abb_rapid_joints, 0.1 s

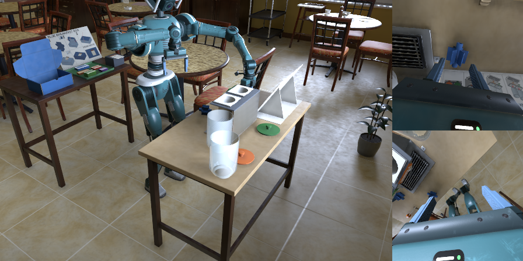R joints 125 64 -109 123 -70 93 -93, 360 -259 380, 1 0 -100, -50 -86 -1, 110. L joints 84 33 -111 69 -86 66 30, 547 238 111, -1 0 -100, 10 99 0, 58. Torso joints 466. Base. Camera 1453 -1542 1009, -51 69 -51, 80 60 1
T_ROB_R: MoveAbsJ [125.4,64.0,-108.7,122.7,-70.5,92.9,-93.1], vmax, fine, tool0;
T_ROB_R: g_MoveTo 110.0;
T_ROB_L: MoveAbsJ [83.7,33.0,-111.2,69.0,-85.6,65.7,30.0], vmax, fine, tool0;
T_ROB_L: g_MoveTo 58.1;
Set_torso [466.0];
Set_base [0.0,0.0,0.0];

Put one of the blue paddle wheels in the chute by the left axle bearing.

T_ROB_R: MoveAbsJ [127.9,69.3,-107.2,126.2,-68.6,97.6,-96.7], vmax, fine, tool0;
T_ROB_L: MoveAbsJ [82.7,32.0,-111.1,67.1,-85.9,64.7,29.5], vmax, fine, tool0;
Set_base [0.0,0.1,0.0];
